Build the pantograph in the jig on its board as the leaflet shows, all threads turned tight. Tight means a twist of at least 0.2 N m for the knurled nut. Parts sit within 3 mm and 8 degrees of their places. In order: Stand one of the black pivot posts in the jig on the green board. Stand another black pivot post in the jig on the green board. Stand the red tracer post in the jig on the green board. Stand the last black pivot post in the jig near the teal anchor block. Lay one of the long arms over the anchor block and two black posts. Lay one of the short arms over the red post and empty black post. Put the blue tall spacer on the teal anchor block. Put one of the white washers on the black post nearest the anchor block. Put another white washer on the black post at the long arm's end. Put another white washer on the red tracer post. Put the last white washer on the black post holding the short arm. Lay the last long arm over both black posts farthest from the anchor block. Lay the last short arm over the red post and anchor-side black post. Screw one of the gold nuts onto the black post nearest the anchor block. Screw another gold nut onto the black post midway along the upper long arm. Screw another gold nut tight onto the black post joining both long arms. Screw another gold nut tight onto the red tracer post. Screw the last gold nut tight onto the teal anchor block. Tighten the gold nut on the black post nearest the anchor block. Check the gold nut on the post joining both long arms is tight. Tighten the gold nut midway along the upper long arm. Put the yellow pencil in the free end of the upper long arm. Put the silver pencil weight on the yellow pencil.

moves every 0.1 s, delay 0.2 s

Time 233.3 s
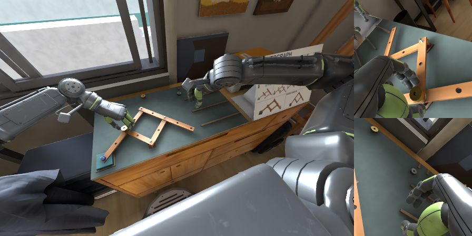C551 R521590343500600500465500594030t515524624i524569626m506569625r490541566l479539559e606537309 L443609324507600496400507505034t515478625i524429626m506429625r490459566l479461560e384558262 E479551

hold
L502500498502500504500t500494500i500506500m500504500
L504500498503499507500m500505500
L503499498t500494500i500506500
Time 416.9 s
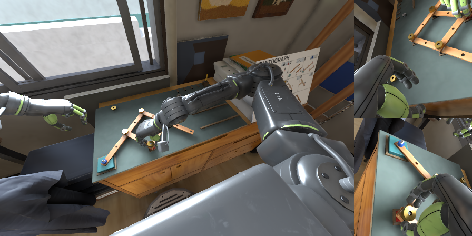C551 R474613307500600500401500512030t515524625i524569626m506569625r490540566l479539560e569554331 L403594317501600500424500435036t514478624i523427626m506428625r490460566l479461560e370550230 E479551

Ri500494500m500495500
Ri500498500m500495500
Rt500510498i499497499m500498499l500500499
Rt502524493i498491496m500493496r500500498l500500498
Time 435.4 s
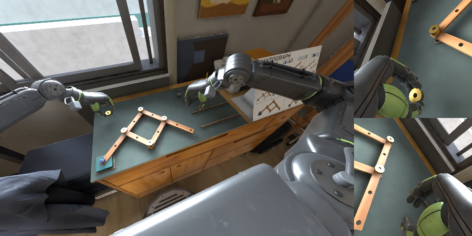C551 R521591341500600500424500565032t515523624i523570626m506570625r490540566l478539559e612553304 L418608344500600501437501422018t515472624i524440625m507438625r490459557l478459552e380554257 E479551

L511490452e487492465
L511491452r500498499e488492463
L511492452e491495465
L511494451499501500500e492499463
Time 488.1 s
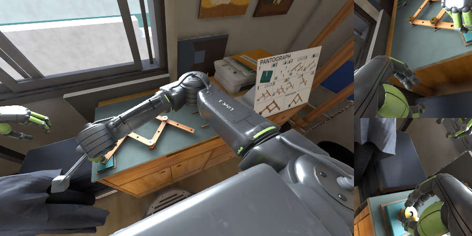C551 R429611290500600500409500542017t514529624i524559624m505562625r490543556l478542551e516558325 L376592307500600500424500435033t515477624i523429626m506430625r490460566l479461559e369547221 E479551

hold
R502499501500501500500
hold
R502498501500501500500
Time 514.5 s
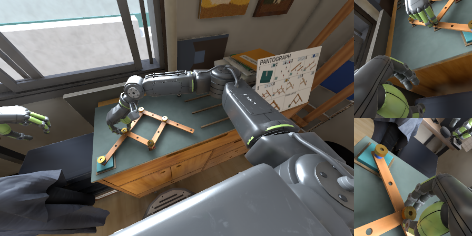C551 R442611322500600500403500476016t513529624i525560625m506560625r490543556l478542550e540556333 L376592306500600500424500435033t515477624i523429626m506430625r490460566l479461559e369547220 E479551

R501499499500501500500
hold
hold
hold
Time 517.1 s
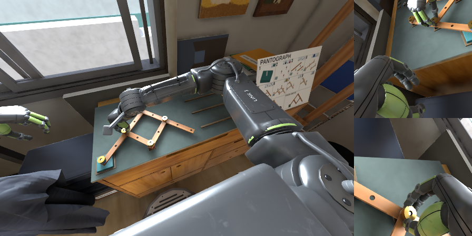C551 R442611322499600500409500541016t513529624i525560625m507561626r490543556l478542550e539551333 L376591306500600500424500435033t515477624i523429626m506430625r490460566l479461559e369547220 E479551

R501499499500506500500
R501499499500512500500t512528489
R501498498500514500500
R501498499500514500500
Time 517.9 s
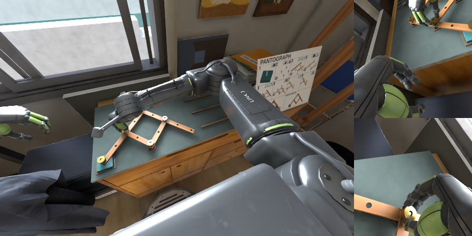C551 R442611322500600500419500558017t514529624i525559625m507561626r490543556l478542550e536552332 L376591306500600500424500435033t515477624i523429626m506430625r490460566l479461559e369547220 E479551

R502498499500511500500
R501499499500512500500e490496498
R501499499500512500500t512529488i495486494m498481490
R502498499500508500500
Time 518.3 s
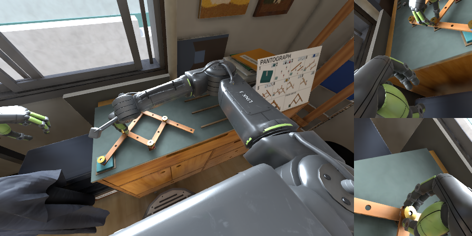C551 R442611322500600500423500564017t514529624i525559625m507562626r490543556l478542550e534552332 L376591306500600500424500435033t515477624i523429626m506430625r490460566l479461559e369547220 E479551

hold
hold
R502499499500505500500
R502499499500510500500
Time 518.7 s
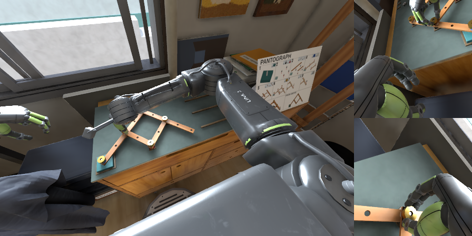C551 R443611322500600500430500572017t515529624i524560625m507562626r490543556l478542550e532551331 L376591306501600500424500435033t515477624i523429626m506430625r490460566l479461559e369547220 E479551

R502499499500512500500
R502499499500511500500
R502499499500507500500
hold
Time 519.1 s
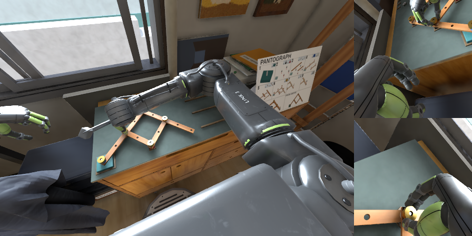C551 R442611322500600500438500578018t515529624i523561625m508562626r490543556l478542550e530552331 L376591306500600500424500435033t515477624i523429626m506430625r490460566l479461559e369547220 E479551

hold
R501499498500505500500
R501498498500508500500
R501498498500506500500
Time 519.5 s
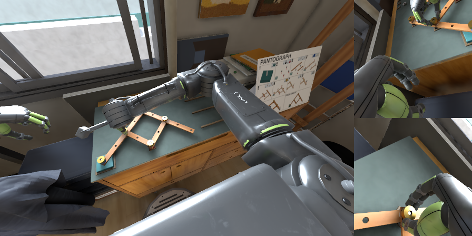C551 R443611322500600500442500582018t515529624i522562625m508562626r490543556l478542550e529552330 L376591306500600500424500435033t515477624i523429626m506430625r490460566l479461559e369547220 E479551

hold
hold
Rt507515496i499492498m498490496
Rt500499500i500499500m500499500
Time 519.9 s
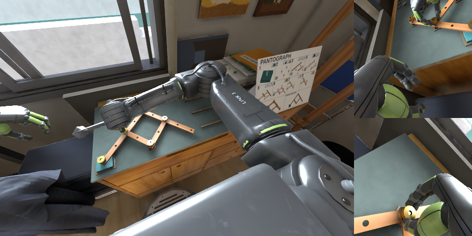C551 R443611322500600500448500585018t514529624i522562625m508562626r490543556l478542550e527552330 L376591306500600500424500435033t515477624i523429626m506430625r490460566l479461559e369547220 E479551

Rt500498500i500502500m500502500
R501499499t501496500i499504500m501504500
Rt502493500i500508499m500508499r500499502l500499501
Rt501494500i500508499m499508499r500496504l501498505
Rt501498500i501505500m499505499r500499505l500499504
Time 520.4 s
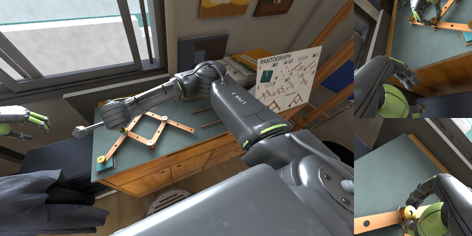C551 R443611322500600500448500586025t514525624i522565626m509566626r490543556l478542550e527552330 L376591306500600500424500435033t515477624i523429626m506430625r490460566l479461559e369547220 E479551

Rt500501500i501501500m498501500r500499503l501498504
Rm499499500r500501504l500499504
Rl501499504
Rt500501500r500501503l500500503
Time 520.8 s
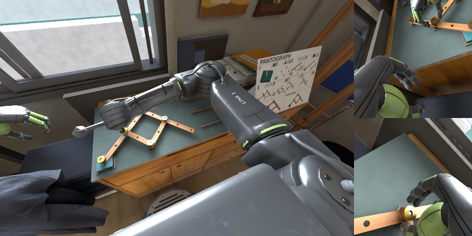C551 R443611322500600500449500586034t515522624i523571625m507572625r490541561l478539555e527552330 L376591306500600500424500435033t515477624i523429626m506430625r490460566l479461559e369547220 E479551

Rr500500502
Rl500500501
R501498499499492500500r500499501
R501498500499478500500r500499501
R502498500500467500500e524495507
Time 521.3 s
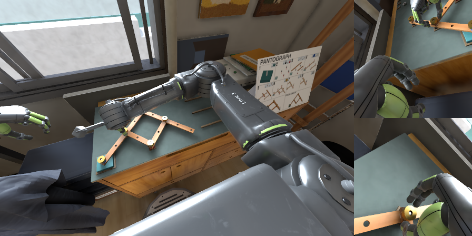C551 R443611322500600500449500586033t515523624i524571625m507571625r490541565l478539559e527552330 L376591307500600500424500435033t515477624i523429626m506430625r490460566l479461559e369547220 E479551

R502498500500464500500
R501498500500472500500
R500498500500486501500
hold
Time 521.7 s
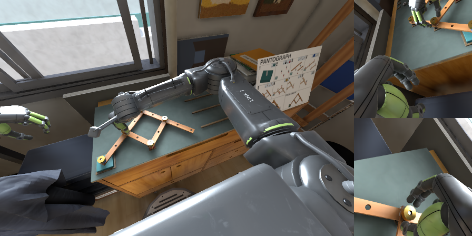C551 R443610322501600499418501557033t515523624i524571625m507571625r490540566l478539559e535551332 L376591306500600500424500435033t515477624i523429626m506430625r490460566l479461559e369547220 E479551

hold
hold
R502501499t500504500i500496500m500495500
R503502499
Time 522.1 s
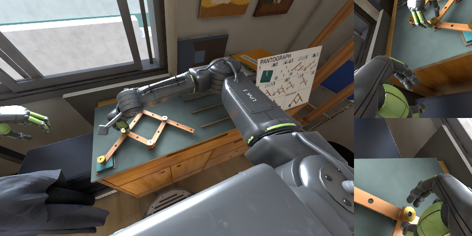C551 R442610322500600499411500546033t515523624i524571625m507571625r490540566l478539559e538551333 L376591306501600500424500435033t515477624i523429626m506430625r490460566l479461559e369547220 E479551

Ri500496500m500495500
Rt500503500i500496500m500495500
R501499500t500503500i500496500m500495500
Rt500503500i500496500m499500500
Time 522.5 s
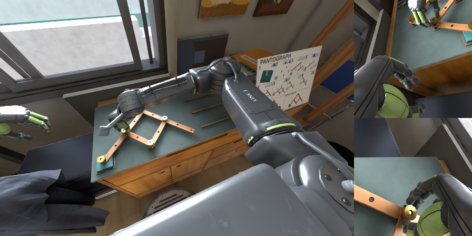C551 R443611322500600499412500547025t515527624i524567625m507566625r490540566l478539559e538551333 L376591306500600500424500435033t515477624i523429626m506430625r490460566l479461559e369547220 E479551

Rt500499500i500496500
Rt500501500i500500499m500498499
Rt501513496i499494498m500492497r500500499l501500499
Rt502524492i498490496m500487495r500500497l501500497
Rt502521493i498490497m499489496
R501499499500504500500t502523492i498489497m499488495r500500497
R501499500500524500500t502523492r500500497l501501497e484514496
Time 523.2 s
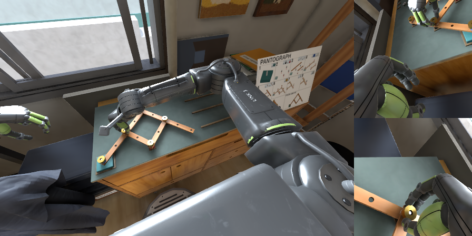C551 R443611322500600499412500547019t516529624i524562625m506563625r490540564l479539558e538551333 L376591306500600500424500435033t515477624i523429626m506430625r490460566l479461559e369547220 E479551

R502499500500544500500t502524491m500487494
R502499501500555500500t505527490i498487496m500485494r500500497
R503499501501555499500t509530488i497486495m499483493r500501497l500500498e455506485
R503498501501526499500t513531487i497486494m499482492l500500498
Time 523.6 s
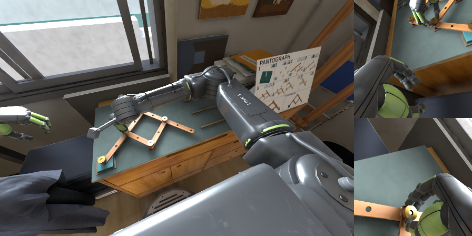C551 R442612322500600499432501573017t511530623i524561625m506563625r490540561l479540555e532557331 L376592307500600500424500435033t515477624i523429626m506430625r490460566l479461559e369548220 E479551

R501498499501491500500t515531487m499484493r500501498
R502498499500484500500t517531487i497486494m499484492r500501498l500501499
Rl500501499
hold
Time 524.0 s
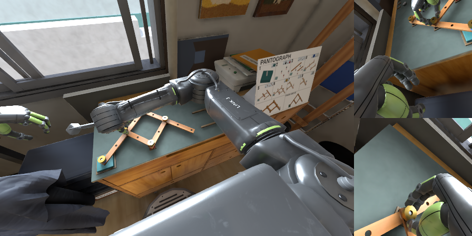C551 R443611323500600500463500593015t508531623i524561625m507562625r490541558l479540552e524557329 L376591307501600500424500435033t515477624i523429626m506430625r490460566l479461559e370547220 E479551

Rt514531486i497483493r499501499l500501499
hold
hold
Rt509518494i498491497m500491496
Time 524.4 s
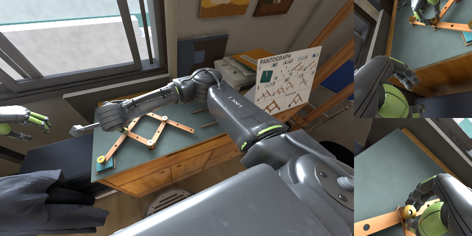C551 R443611322500600500457500590016t510531623i523562625m505561625r490542556l479541551e525557329 L376591306500600500424500435033t515477624i523429626m506430625r490460566l479461559e369547220 E479551

Rt501502500i500499500m500499500
Rt500498500i500502500m500502500r501500500
Rt500496500i500504500m500504500
Rt502493500i500507500m500507500r500499502l500499501
Rt505493501i500507500m500507500r500499504l500500503
Rt505496501i500504500m501504500l500499504
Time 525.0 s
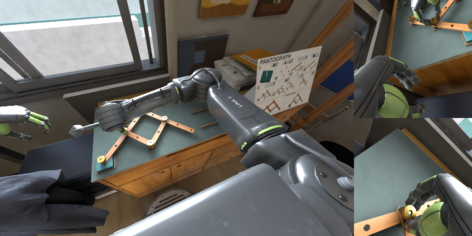C551 R443611322500600500457500590021t509529623i524564625m505564625r490542556l478542551e525557329 L376591306500600500424500435033t515477624i523429626m506430625r490460566l479461559e369547220 E479551

Rr500499507l501498506
Rt502501500r500499505
Rr500499505l501499504
Rl500500502
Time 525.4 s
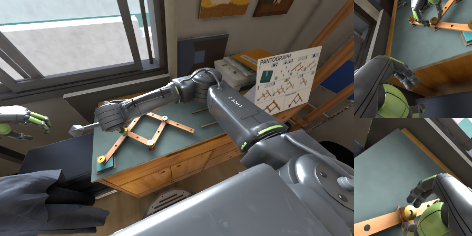C551 R443611322500600500457500590033t514522624i524571625m506570625r490541561l478540555e525557329 L376591306500600500424500435033t515477624i523429626m506430625r490460566l479461559e369547220 E479551

hold
hold
R502489501t500499500i500501500m500501500
R503480505500499500500
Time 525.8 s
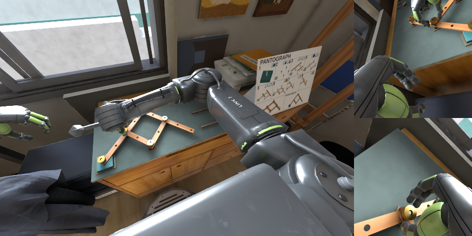C551 R443611322500600500457501590032t515523624i524571625m506570625r490540566l479539559e525557329 L376591307500600500424500435033t515477624i523429626m506430625r490460566l479461559e369547220 E479551

R508480519500498500500
R514486534500497500500e526491508
R518491543500496501500e530492508
R519495545500496501500
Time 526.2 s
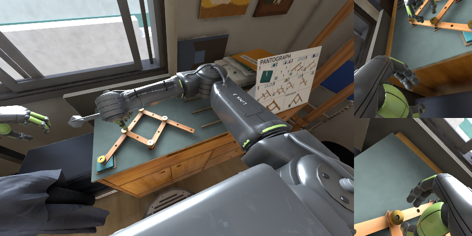C551 R445605328500600500455501590034t514522624i524571625m506571625r490540566l479539559e528554331 L376591307501600500424500435033t515477624i523429626m506430625r490460566l479461559e369548220 E479551

R519499545500496500500
R517499541500496500500
R513504531501497500500
R508507518501498500500
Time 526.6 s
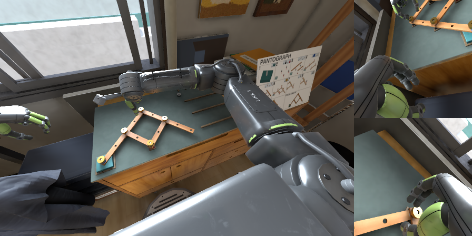C551 R452603348500600499450501587034t514522624i524571625m506571625r490540566l479539559e541552333 L376591306500600500424500435033t515477624i523429626m506430625r490460566l479461559e369547220 E479551

R504505508500499500500
hold
R501499499
hold
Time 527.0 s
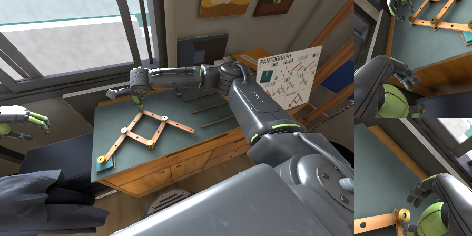C551 R455606355500600499447501585034t514522624i524571625m506571625r490540566l479539559e545554333 L376591306500600500424500435033t515477624i523429626m506430625r490460566l479461559e369547220 E479551

R502500499
R502504499
R501509499500499501500
R501510499
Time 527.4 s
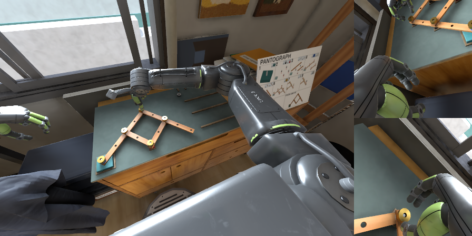C551 R455606355500600500448501585034t514522624i524571625m506571625r490540566l479539559e546554333 L376591306500600500424500435033t515477624i523429626m506430625r490460566l479461559e369547220 E479551

R502509500
R501505499
hold
hold
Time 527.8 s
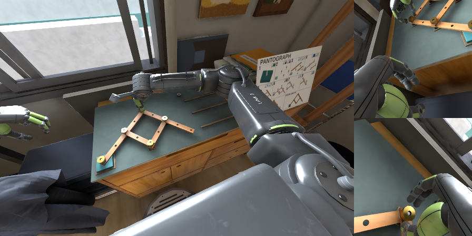C551 R455611355500600499447500585034t514522624i524571625m506571625r490540566l479539559e546557333 L376591306500600500424500435033t515477624i523429626m506430625r490460566l479461559e369547220 E479551

hold
R501499500t501504500i500496500m500495500
R501500500501500500500
Rt500504500i500496500m500495500
Rt500503500i500496500m500495500
Rt500503500i500496500m500495500
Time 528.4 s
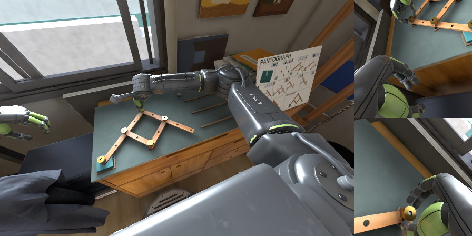C551 R455611355500600500447500585028t515525624i524569625m506568625r490540566l479539559e546557333 L376591306500600500424500435033t515477624i523429626m506430625r490460566l479461559e369547220 E479551

Rt500499500i500496500m500495500
Ri500496500m500500499
Ri500496500m500500499
Ri500496500m500501500
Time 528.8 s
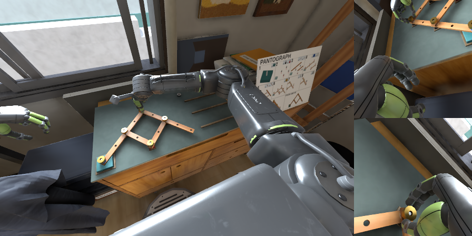C551 R455611355500600500447500585022t515527624i524564625m506563626r490540566l479539559e546557333 L376591306500600500424500435033t515477624i523429626m506430625r490460566l479461559e369547220 E479551

Rt500501500i499500500
Rt501511498i499496499m500495499r500500499l500500499
R502499500500504500500t501517496i499493497m499492497r500500497l501500497
R502499500500524500500e479498498
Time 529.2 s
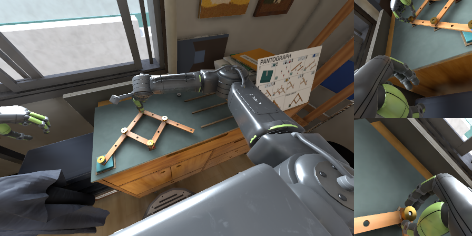C551 R455611355500600500447500585022t515526624i524562626m506564626r490540566l479539559e546557333 L376591306500600500424500435033t515477624i523429626m506430625r490460566l479461559e369547220 E479551

R502499500499546500500t501517495i499491497m499491496r500500497
R502499500500557500500t503520493i498490496m500490495r500500497l500500498e451503490
R503498500501553500500t507523492i497489496m500488495l500500498
R503498500501521500500t511526491i497488496m500486494r500500497l500500498
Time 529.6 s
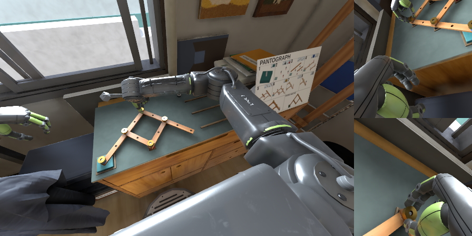C551 R455612355500600499490501599017t510529623i525560625m506563625r491540562l479539556e538558332 L376592306500600500424500435033t515477624i523429626m506430625r490460566l479461559e369548220 E479551

R504498500500490500500t514529489i496487495m499484493r499500497l501501498
R504498500500485500500t515530487i496486494m499483492l500501498
R503498500500493499500t514531487r500501498l500501498
Ri496485494r500501498e500494501
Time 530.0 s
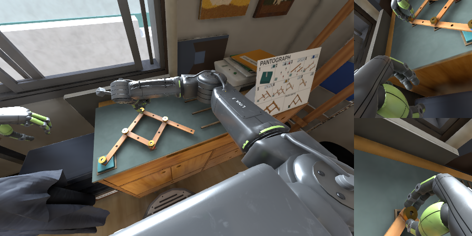C551 R456612355499600500511500599016t509530623i525559625m506563625r490540559l479540554e530560330 L376593306500600500424500435033t515477624i523429626m506430625r490460566l479461559e370548220 E479551

Le500503502
R503498500t514531486i497484493r500501499l500501499
hold
Rt511523492i497487495m499488495
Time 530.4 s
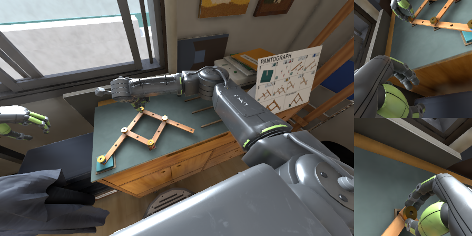C551 R455611355500600500508500600017t510530623i524561625m506563625r490541557l479541552e531557331 L376591306501600500424500435033t515477624i523429626m506430625r490460566l479461559e370548220 E479551

Rt503508498i498496499m500496498
Rt499499500i499502500m500501500r500499500l500499501
Rt500497500i499504500m500503500
Rt500495500i500505500m500505500
Rt503494500i500508500m500507500r500500503l501499503
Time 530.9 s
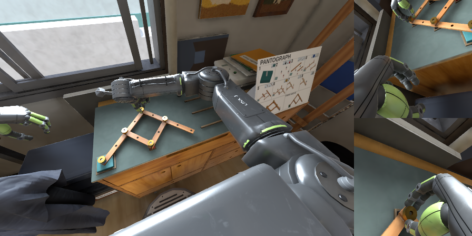C551 R456611355500600500508500600020t510528623i524562625m506564625r490541557l478541552e531557331 L376592306500600500424500435033t515477624i523429626m506430625r490460566l479461559e369548220 E479551

Rt504496500i500507500m500505500r500499504l501499504
Rt504498501i499504500r500500507l500499503
hold
Rl500500502
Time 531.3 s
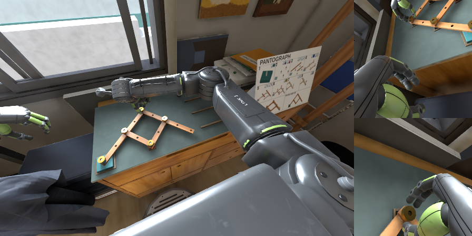C551 R456611355501600500508500600033t513523624i524570625m506570625r491540560l479540555e530557331 L376592306500600500424500435033t515477624i523429626m506430625r490460566l479461559e369548220 E479551

Rt501501500r500500502
hold
Rr500500502l500500502
R501499500500498501500
R501498500500487501500
R502498499500475500500l501500501
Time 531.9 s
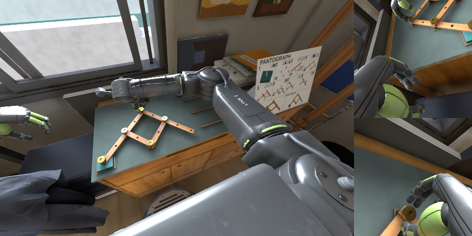C551 R455611355500600500508500600033t515523624i523570625m506570625r491540565l478539558e530557331 L376592306500600500424500435033t515477624i523429626m506430625r490460566l479461559e369548220 E479551

R502498499500470500500
R502498499500472500500
R501499499500482501500
hold
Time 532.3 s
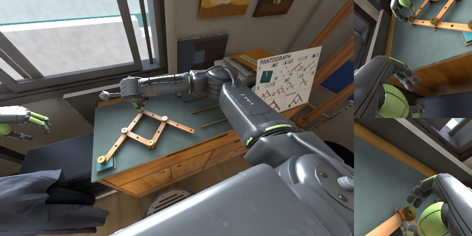C551 R456611355500600500477500597032t515523624i523570625m506570625r491540566l479539559e539557333 L376592306500600500424500435033t515477624i523429626m506430625r490460566l479461559e369548220 E479551

hold
hold
Rt500504500i500496500m500496500
R502500500
